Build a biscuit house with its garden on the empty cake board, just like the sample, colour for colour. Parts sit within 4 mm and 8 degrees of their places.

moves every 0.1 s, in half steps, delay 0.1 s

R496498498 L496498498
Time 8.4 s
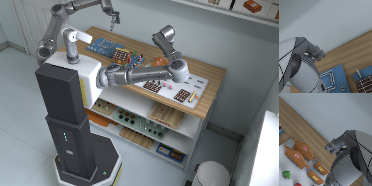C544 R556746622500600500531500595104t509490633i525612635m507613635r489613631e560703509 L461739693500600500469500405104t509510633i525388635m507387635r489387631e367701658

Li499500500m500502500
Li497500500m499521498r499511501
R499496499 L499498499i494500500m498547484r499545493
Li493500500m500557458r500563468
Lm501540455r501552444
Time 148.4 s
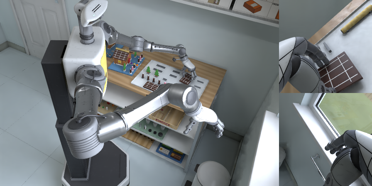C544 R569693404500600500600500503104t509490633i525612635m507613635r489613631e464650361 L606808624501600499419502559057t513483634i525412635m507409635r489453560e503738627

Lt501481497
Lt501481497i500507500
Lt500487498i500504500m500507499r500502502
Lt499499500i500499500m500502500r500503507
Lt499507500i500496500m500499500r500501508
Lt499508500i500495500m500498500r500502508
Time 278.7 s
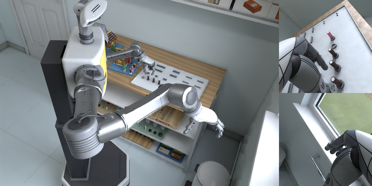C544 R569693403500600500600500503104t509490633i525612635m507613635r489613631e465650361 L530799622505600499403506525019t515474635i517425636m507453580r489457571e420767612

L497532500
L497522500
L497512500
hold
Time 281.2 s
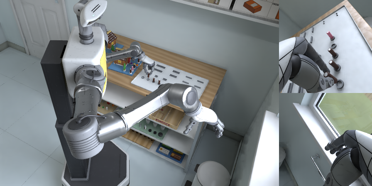C544 R569693403500600500600500503104t509490633i525612635m507613635r489613631e465650361 L529799622505600499403506525001t516463634i517438636m507452572r489456563e419766613

L452460537500494500500t501488496m500500497r500499498
L435456553499492501500t501489497m500499497e447470517
L426456561499490501500e440466515
L422458563500490500500t501489497r500498499e436460513
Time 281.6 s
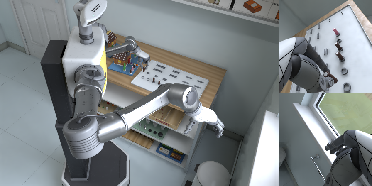C544 R569693403500600500600500503104t509490633i525612635m507613635r489613631e465650361 L518790631505600499402505519002t516463634i517438636m507452568r489455561e411762616

L422460563500490500500e435458512
L422460563500490500500e436456511
L422460563499490501500e439454508
L423458564499490501500e443454507
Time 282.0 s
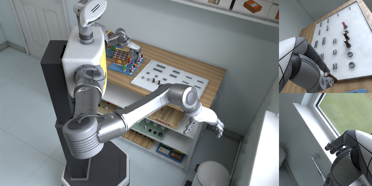C544 R569693404500600500600500503104t509490633i525612635m507613635r489613631e465650361 L501781644506600499401506512002t516463634i517438636m507451568r489453560e397753618

L421460565500490500500e448454503
L420464564500490500500e449456498
L420468564500490500500
L419470565500490500500
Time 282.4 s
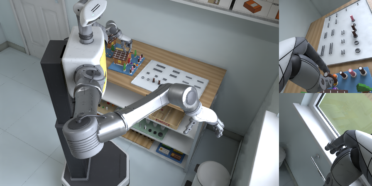C544 R569693404500600500600500503104t509490633i525612635m507613635r489613631e465650361 L484773658506600499400506504002t516463634i517438636m507451568r489453560e385742618

L417474567500488500500
L417480567499488501500
L417488567499490501500
L417498567500490500500e480482491
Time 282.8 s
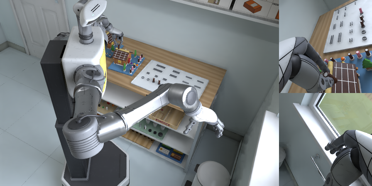C544 R569693404500600500600500503104t509490633i525612635m507613635r489613631e465650361 L466768672506600499400506496002t516463634i517438636m507451568r489453560e376734617

L417510567500488500500
L419522565500488500500
L419530565500490500500
L419534565500490500500
